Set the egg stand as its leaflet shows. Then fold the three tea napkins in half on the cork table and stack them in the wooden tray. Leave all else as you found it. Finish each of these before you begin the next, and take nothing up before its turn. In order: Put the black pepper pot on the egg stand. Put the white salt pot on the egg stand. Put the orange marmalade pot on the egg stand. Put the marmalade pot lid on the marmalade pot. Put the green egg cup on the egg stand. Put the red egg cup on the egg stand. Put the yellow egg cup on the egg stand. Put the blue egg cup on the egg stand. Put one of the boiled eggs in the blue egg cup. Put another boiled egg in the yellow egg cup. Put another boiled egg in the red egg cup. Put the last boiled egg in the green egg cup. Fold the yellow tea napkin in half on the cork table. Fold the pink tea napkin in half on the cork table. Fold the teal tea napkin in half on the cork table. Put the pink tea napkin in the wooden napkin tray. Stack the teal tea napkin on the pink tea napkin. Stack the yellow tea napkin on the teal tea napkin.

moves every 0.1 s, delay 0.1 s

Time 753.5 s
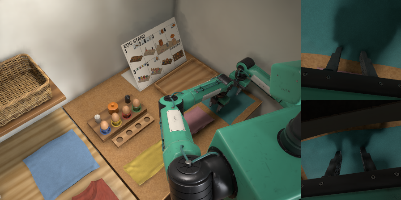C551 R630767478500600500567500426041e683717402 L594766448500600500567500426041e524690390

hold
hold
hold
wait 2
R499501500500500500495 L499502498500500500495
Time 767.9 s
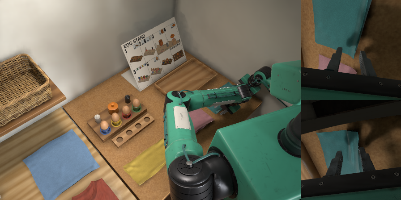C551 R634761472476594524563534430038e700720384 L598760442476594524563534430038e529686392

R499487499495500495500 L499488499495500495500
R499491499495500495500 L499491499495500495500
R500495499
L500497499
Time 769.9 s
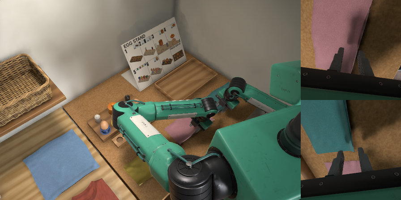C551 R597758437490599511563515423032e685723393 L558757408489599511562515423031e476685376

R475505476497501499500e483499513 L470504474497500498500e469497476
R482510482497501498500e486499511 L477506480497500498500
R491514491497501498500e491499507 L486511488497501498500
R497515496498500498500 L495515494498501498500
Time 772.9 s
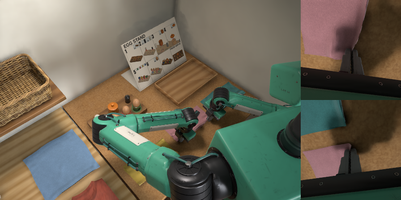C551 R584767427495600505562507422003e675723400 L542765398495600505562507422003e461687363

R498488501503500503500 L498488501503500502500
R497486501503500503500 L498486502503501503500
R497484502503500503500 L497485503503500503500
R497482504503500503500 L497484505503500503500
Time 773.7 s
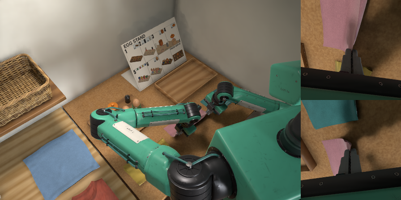C551 R581754431487598514560519423003e676721402 L539754401487598513561518423002e460681365

R492477510503499503500 L493477511504500504500
R491476512504499504500 L491477513504500503500e498482505
R490476514504500504500 L490476514504500503500
R490476516504500503500 L490476515503499504500
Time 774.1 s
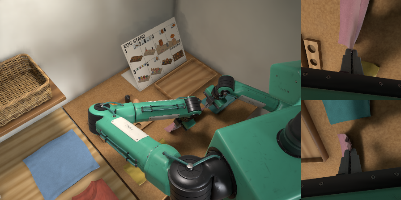C551 R577744437481596519560527424003e674718406 L535743407482596519559527424002e459673367

R489477518504500503500 L490477517503499504500
R489479519504500503500 L490479519504500503500
R490481519503499503500e489495509 L490482519504500503500
R491483521503499503500 L491484521503499503500
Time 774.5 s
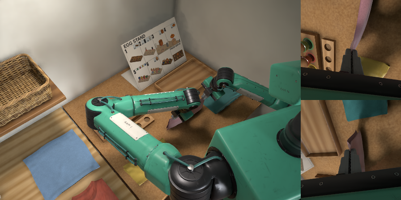C551 R572736444478595524559533426003e670715410 L531735414477595523558532425002e458668368

R493486523503500503500 L494486523502499502500
R496486527503500502500 L497487526503500502500
R499487530502499502500 L500488528503500502500
R501488532502499502500 L503489531503499502500
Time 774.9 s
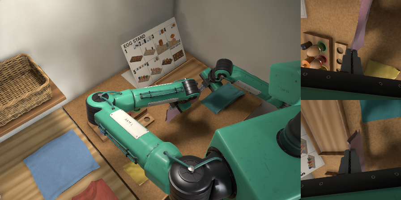C551 R570730455474593527558537428003e667712414 L528730424474593526558537427002e459664371

R502489534502499502500e496491509 L504489533503499502500e515491515
R503490535503499501500e495492508 L504490534
R503492535503499501500 L504492534502500501500
R502494535 L503495533502499501500
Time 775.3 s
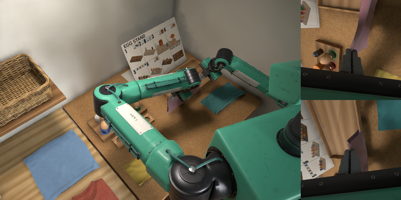C551 R570727470472591529559540430003e666708418 L530726439472592528558540429002e465661376

R500496534501500501500 L502497532502499501500
R499497532502500501500 L500498532
R499499531 L499499531502500501500
R499499531502499501500 L500499530
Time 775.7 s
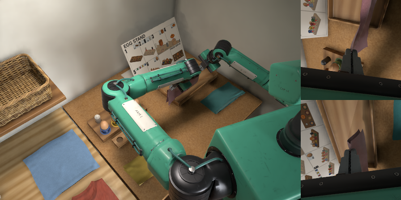C551 R570726486471591531558542431003e662703423 L530725455470591530558542430002e473660382

R498498530e485494507 L499499529502499500500
R498499529 L499499528502499500500
R497499528 L499500527e518500510
R498499528502499500500 L498500527e518498510
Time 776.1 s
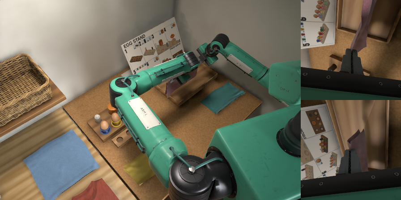C551 R569726498470590531559543432003e658701425 L530725465469590531559543431002e478661385

R498500527 L499500526501500500500
R499501525 L498500525
R497500524501500501500 L499501524502499501500
R497500523 L498501522
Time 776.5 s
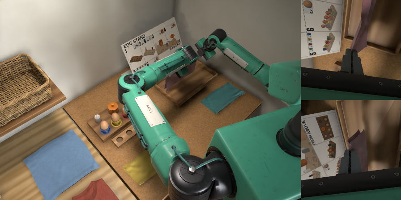C551 R568727509469590532559544433003e652696428 L529725477469590531559544432002e485660389

R498500522 L498502521
R498501520 L498501520
R498501519501500500500 L499502518
R498501516 L498501516
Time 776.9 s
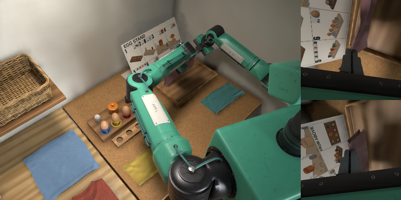C551 R567728519469589532559545433003e646692431 L528727486468589532559545433002e493662392

R498501514 L498502514
R498501512501499500500 L498501512
R498500511 L499501510501499500500
R499500509 L499501508
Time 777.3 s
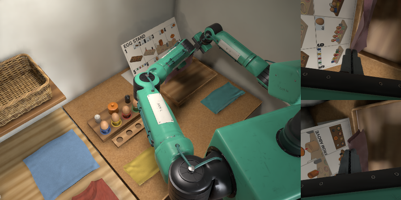C551 R566729525468589532560545434003e640688433 L527728493468589532559545433002e499663394

R499500506 L499501506
R499499502 L499499503
hold
R500499498
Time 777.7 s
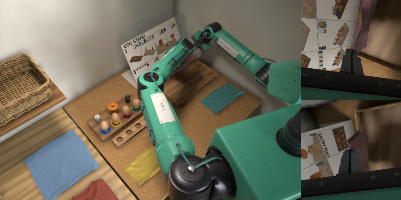C551 R566729528468589533560545434003e637686433 L527729496468589532560545434002e503664395

hold
hold
hold
hold
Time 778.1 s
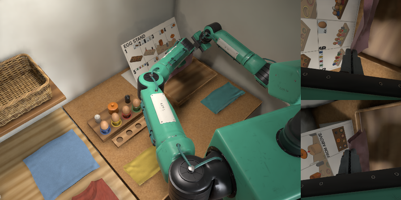C551 R566729528468589533560545434003e637686433 L527728495468589532560545434002e503664395

hold
hold
hold
hold
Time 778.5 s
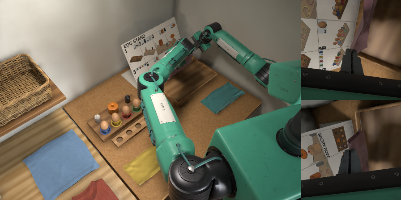C551 R566729528468589533560545434003e637686433 L527728495468589532560545434002e503664395

hold
hold
hold
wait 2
R500501498 L500502498
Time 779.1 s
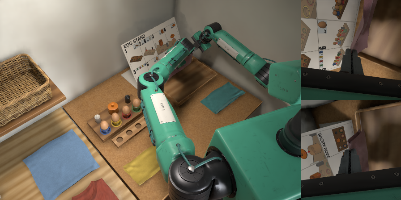C551 R566729528468589533560545434003e637686433 L527728495468589532560545434002e503664395

R501504498 L500505497
R501508497 L501508497
R502510495 L502509496
R506511491 L506511492
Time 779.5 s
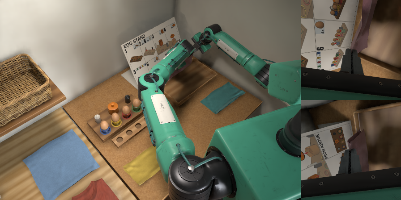C551 R566732528468589533560545434003e638686433 L528731495468589532560545434002e503665395

R510511488500500499500 L509512487500500499500e501504500
R511511486e508513494 L510512485e499505500
R511511486 L511511486
R510513486499500500500 L511513485499500499500
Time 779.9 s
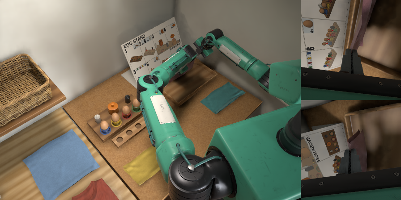C551 R571737523469589532560545434003e643692431 L531736491469589532560545434002e502666394

R511513486 L511513486
R511513486499500499500 L511514486
R511514486 L510514486499500500500
R510513487 L510513486
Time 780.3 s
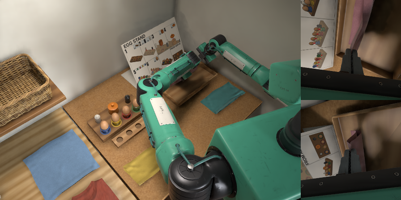C551 R575743518470590531560544433003e649697428 L536743486469590531560544433002e502670394

R509513488 L509513487500500499500
R509513488499500499500 L509513488
R509513489 L508512489499500499500
R507513489 L508512489
